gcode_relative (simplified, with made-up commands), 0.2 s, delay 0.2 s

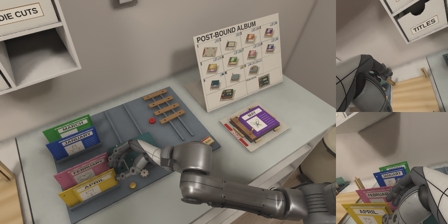R 583 -50 887, 40 75 -53, 91 -41 11, 24, tips 15 30 134, 25 71 135, 7 71 135, -11 71 131. L 673 252 1166, 0 0 -100, -100 0 0, 104, tips 9 10 133, 25 -112 135, 7 -113 135, -11 -113 131. Base. Camera 280 118 1473, 40 -54 -74, -81 -59 0

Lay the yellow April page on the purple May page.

T1 G91 G1 X3.7 Y7.5 Z-4.8 A0.0 B0.0 C0.0 S24.4
